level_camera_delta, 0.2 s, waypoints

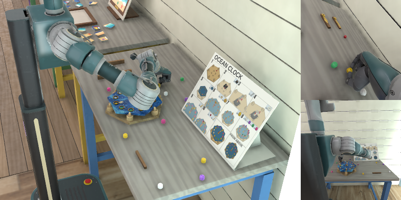R 45 1044 1710, 1 100 -1, 63 0 78, 5, tips 18 31 107, 18 59 108, 7 44 71, -10 40 63, -21 40 57. Base. Camera 1049, 0 55 83, 100 0 0

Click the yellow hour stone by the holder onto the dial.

R500499500500500500495t501505497i502492496m500500497r500500498l501499499 B500500500
